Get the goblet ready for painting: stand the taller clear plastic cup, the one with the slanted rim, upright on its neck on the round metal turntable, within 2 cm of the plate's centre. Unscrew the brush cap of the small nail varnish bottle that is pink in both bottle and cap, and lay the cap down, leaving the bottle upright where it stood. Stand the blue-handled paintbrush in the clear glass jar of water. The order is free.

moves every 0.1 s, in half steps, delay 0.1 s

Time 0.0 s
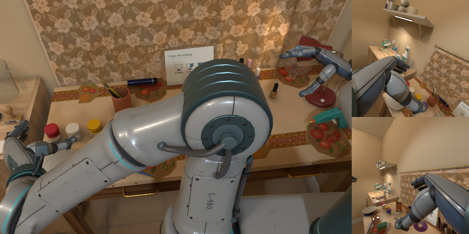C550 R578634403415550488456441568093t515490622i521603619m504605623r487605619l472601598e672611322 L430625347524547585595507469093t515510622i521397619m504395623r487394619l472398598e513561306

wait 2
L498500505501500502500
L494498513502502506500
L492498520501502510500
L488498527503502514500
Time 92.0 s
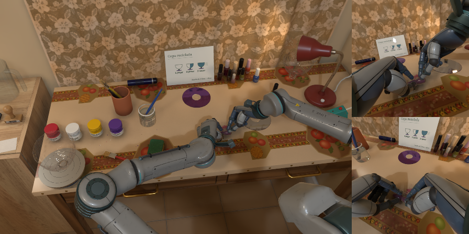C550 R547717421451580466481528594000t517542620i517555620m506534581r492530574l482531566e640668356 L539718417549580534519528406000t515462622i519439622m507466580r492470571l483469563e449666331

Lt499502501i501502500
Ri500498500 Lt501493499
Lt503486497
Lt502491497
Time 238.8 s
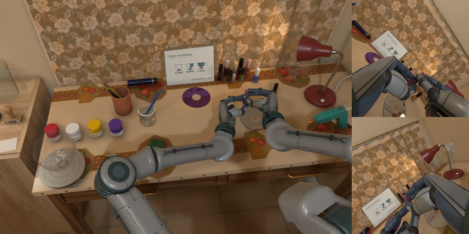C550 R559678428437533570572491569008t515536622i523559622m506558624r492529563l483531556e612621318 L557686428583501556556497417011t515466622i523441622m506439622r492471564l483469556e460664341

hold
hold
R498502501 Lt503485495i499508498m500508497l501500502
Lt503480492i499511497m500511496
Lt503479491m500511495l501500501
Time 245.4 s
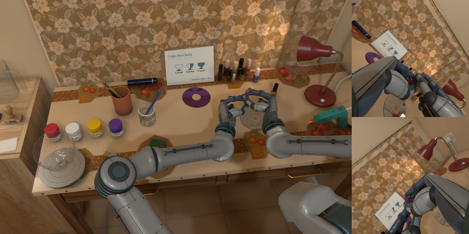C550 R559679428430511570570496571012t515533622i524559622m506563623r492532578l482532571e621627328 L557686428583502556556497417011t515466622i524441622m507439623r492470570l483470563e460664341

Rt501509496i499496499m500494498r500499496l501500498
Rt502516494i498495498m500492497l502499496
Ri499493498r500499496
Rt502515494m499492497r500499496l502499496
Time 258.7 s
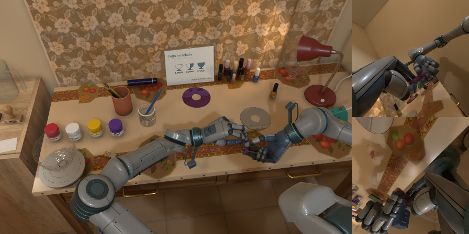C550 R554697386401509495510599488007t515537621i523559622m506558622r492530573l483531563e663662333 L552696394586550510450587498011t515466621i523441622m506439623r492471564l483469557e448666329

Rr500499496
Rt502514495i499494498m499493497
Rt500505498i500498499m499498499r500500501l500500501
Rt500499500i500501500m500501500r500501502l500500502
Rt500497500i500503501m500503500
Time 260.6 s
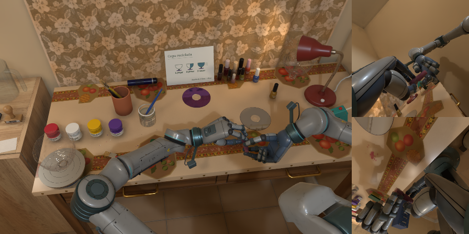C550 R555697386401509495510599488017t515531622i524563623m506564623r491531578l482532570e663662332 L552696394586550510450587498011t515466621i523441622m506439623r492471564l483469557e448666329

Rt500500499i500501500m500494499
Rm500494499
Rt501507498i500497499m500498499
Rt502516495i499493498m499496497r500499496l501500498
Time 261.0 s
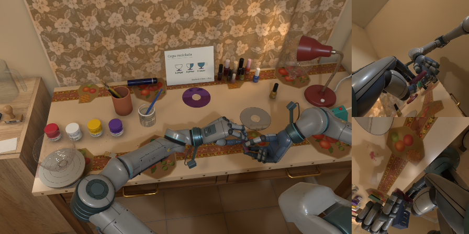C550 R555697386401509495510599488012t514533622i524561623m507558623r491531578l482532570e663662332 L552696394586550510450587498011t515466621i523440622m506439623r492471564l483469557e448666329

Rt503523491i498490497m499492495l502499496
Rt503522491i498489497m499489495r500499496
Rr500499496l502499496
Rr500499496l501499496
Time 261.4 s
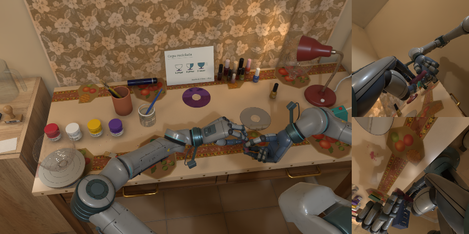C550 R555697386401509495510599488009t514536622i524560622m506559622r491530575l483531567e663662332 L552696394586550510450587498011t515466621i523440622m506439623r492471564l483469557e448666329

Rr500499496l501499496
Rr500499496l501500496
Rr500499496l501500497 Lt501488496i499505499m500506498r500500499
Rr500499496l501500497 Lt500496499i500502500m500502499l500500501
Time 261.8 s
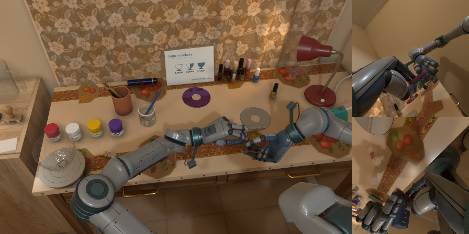C550 R555697386401509495510599488008t514536622i524560622m506559623r491529571l484530561e663662332 L552696394586550510450587498011t515466621i523440622m506439623r492471564l483469557e448666329

Ri498489497r500499496l500500498 Lt500501500i500499500m500499500r499500500l499500500
Rr500500496 Lt500503500i500496500m500497500r499500500l501500500
Lt500505500i500492501m500495500r500499500l501500500
Rr500500497l500501499 Lt500511500i500487500m500490500r500500503l500500502
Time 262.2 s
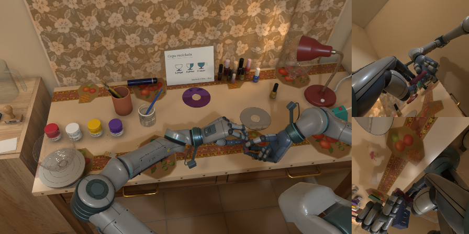C550 R555697386401509495510599488008t514536622i524559622m506558623r492528567l483530558e663662332 L552696394586550510450587498017t515468622i523437623m506436623r491471565l483469556e448666329

Lt500509500i500492500r500501506l500500505
Li500496499r500499509l500499508
Rm500491496r500501497 Ll500499510
Lm501500500r500497507l500499509
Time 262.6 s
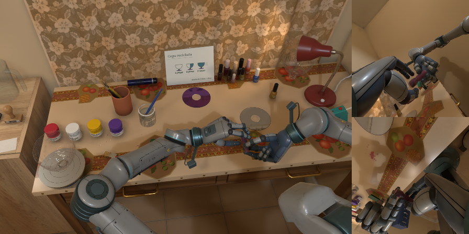C550 R555697386401509495510599488008t514535622i524559622m506558623r492528565l483531556e663662332 L552696394586550510450587498035t515478622i524428623m506427623r492471572l483469563e448666329

Li500499500r500499503l500500505
Lr499499502l500499502
Ll500499502
L500500500500502500500e512478504
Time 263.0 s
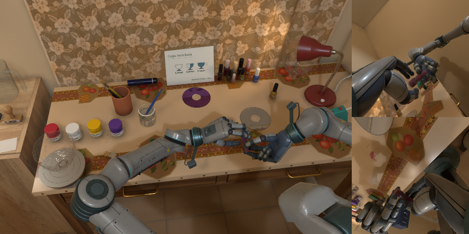C550 R555697386401509495510599488008t514535622i524559622m507558623r492529564l483531556e663662332 L552696394586550510450587498036t515478622i524427623m507427623r491469578l482468569e448666329

Le525454506
L502500499e535442505
Le540442505
R500500500 L500498500e546442505
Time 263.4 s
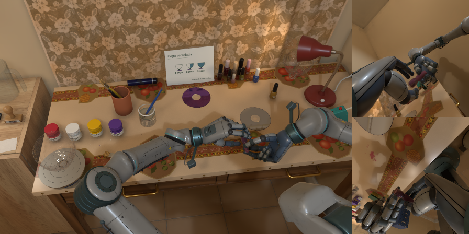C550 R555697386401509495510599488008t514535622i524559622m507558623r492529564l483531556e663662332 L552696393586550509450587498036t515478622i524427623m507427623r491469578l482468570e453658330

Le553442505
Le560446507
Le564448508
Le570452507
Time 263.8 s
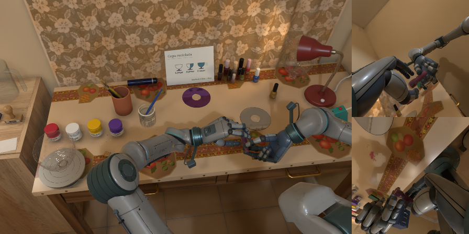C550 R555697386401509495510599488008t514535622i524559622m507558623r492529564l483531556e663662332 L552696394586550510450587498036t515478622i524427623m507427623r491469578l482468570e464646331

Le575458508
L502500499e578464507
Le580470506
L499498498502500499500e578476505
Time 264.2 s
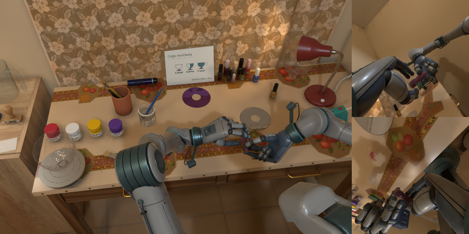C550 R555697386401509495510599488008t514535622i524559622m507558623r492529564l483531556e663662332 L552696394586550510450587497036t515478622i524427623m507427623r491469578l482468570e480637333

L489492498e544484498
L473488496501500502500
L456486494498496505500
L444488492495492510500
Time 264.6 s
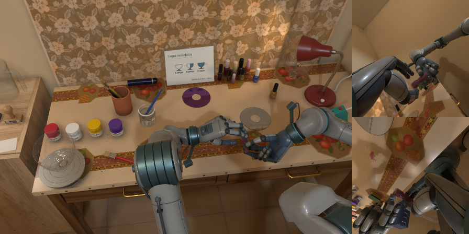C550 R555697386401509495510599488008t514535622i524559622m507558623r492529564l483531556e663662332 L548694393586551511449586498036t515478622i524427623m507427623r491469578l482468570e489633332

L449502488493486515500
L460516488490482520500
L464526489491480524500
L464528489491480524500
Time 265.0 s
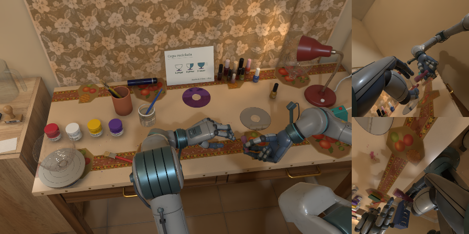C550 R555697386401509495510599488008t514535622i524559622m507558623r492529564l483531556e663662332 L537696391577562517440579486036t515478622i524427623m507427623r491469578l482468570e490628325

L466526488491480522500
L467526490491480524500
L467526490490480525500
L467524490489480523500
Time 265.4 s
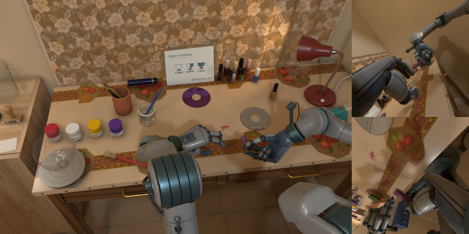C550 R555697386401509495510599488008t514535622i524559622m507558623r492529564l483531556e663662332 L529702389561576523430566471036t515478622i524427623m507427623r491469578l482468570e498624319

L467526490491482522500
L470526491493482522500
L477520493494484519500
Rt505521491i498489497 L484512495494490515500
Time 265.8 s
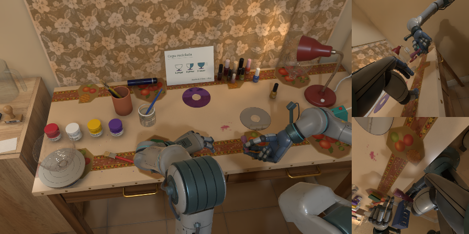C550 R554697386401509495510599488008t514535622i524559622m507558623r492529564l483531556e663662332 L521708387545586525426551457036t515478622i524427623m507427623r491469578l482468570e508622315

L491506499
L496502499501498502500
hold
L502500499500500500500
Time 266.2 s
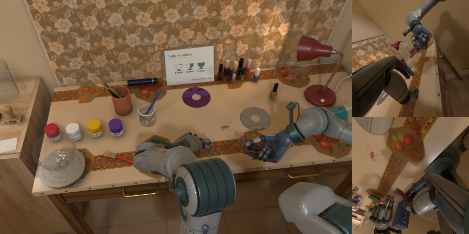C550 R554697386401509495510599488008t515535622i524559622m507558623r492529564l483531556e663662332 L519710387540588525425547454036t515478622i524427623m507427623r491469578l482468570e512622314

Li500499500
Lt515493501i501490500m500495501r500500501
Lt540474494i502465494m500476502r499494515l499499502
Lt550454479i503447481m499446492r495454539l492481525
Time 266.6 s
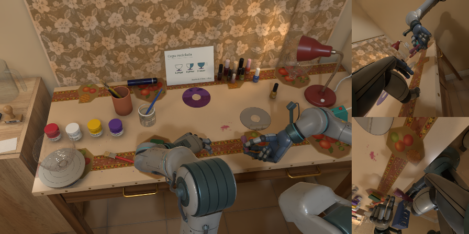C550 R555697386401509495510599488008t515535622i524559622m507558623r492529564l483531556e663662332 L519710387540588525425547454038t524475623i524420623m507424624r491468580l482468570e512622314

Lt535441463i502449472m498436477r493415529l482444530
Lt501440457i501469477m498452474r494407500l477423510
Lt487460470l485438490
Lt485482488i500495494m499491491l495465480
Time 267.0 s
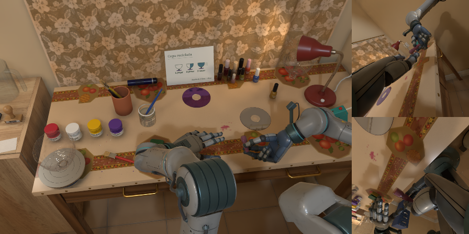C550 R555697386401509495510599488008t515535622i524559622m507558623r492529564l483531556e663662332 L520710387540588525425547454031t568405579i527363596m505355603r484377609l461402598e512622314

Lt492496499r499491492l501487489
Lt502503502r500495495l503498499
Rt503521491 Lt502503502m500499498r499495494l501498498
Lt504504502i500500501m500499498r500496495
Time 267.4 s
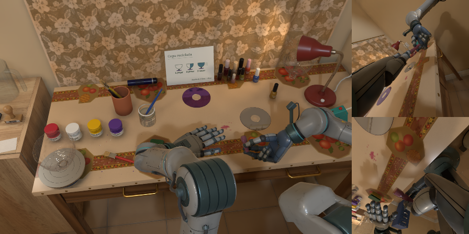C550 R555697386401509495510599488008t515535622i524559622m507558623r492529564l483531556e663662332 L519710387540588525425547454027t558398575i527360592m504350597r483362596l461382584e512622314

Lt514508501m500500499l499498498
Lt514508499i500499500m500501501r500499499l499498498
Lt514508498i500499499
Lt514508497i500498497m500501502l500498498
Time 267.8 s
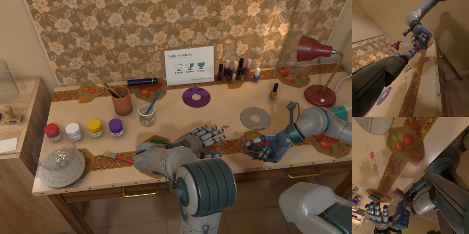C550 R555697386401509495510599488008t515535622i524559622m507558623r492529564l483531556e663662332 L519710387540588525425547454036t571406576i527360592m504350596r483359593l460380581e512622314

Lt514509497m500500501l500499498
Lt513510498
Lt511513502
Lt510515504m500498498
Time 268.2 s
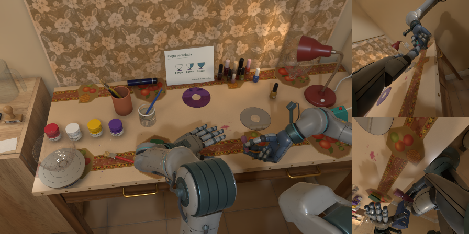C550 R555697386401509495510599488008t515535622i524559622m507558623r492529564l483531556e663662332 L519710387540588525425547454047t588417573i527358590m504350597r483359593l460378579e512622314

Lt509515503m500498497
Lt508515502
Lt506514502
Lt504521508i499501501m500501500
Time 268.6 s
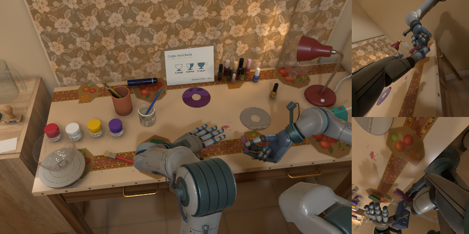C550 R555697386401509495510599488008t515535622i524559622m507558623r492529564l483531556e663662332 L519710387540588525425547454067t599435577i527358590m504348595r483359593l460378579e512622314

Lt492545523i497503503m500502501r501501501
Lt467565531i496509507m500510506r502504503l503499499
Lt437571523i496510507m500514506r504504503l506498498
Lt428557505m500513505r504505504l507498498
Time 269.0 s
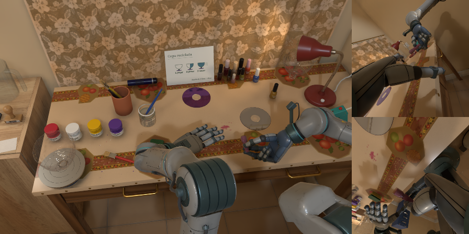C550 R555697386401509495510599488008t515535622i524559622m507558623r492529564l483531556e663662332 L519710387540588525425547454093t581493607i523364596m504355599r484361595l462378579e512622314

Lt448532494r503505504
Lt470514493m500505501r501504503l502499499
Lt490506493
Lt495501496
